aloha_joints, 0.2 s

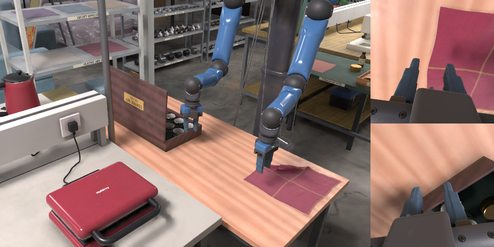R joints -9 18 83 -1 -101 -43, 539 -144 109, 0 -1 -100, 79 -61 1, 35. L joints 5 33 61 0 -93 -107, 624 267 116, 0 0 -100, -98 20 0, 40. Torso joints 798. Base. Camera 1754 646 927, -73 -49 -48, -58 82 3
[0.094, 0.570, 1.063, 0.001, -1.632, -1.869, 0.43, -0.160, 0.309, 1.455, -0.009, -1.761, -0.750, 0.37, 0.798, 0.000, 0.000, 0.000]

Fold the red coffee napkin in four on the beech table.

[0.093, 0.570, 1.061, 0.001, -1.629, -1.868, 0.43, -0.256, 0.371, 1.366, -0.004, -1.734, -0.784, 0.40, 0.798, 0.000, 0.000, 0.000]
